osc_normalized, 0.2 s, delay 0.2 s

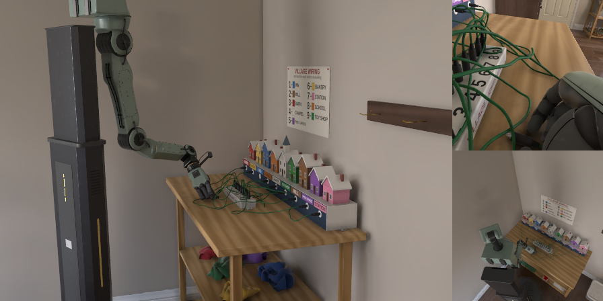R 476 -156 -2, 35 -32 -88, -68 -73 0, 10, tips 22 36 129, 24 77 130, 8 52 90, -13 49 80. Base. Camera -1096 -1793 613, 70 69 -17, 70 -71 -2

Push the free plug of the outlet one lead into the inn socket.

[0.000, 0.000, 0.000, 0.000, 0.000, 0.000, 0.98, 0.000, 0.000, 0.000, 0.008, -0.026, 0.001, 0.000, 0.000, 0.000, 0.000, 0.000, 0.000, 0.000, 0.000, 0.000]
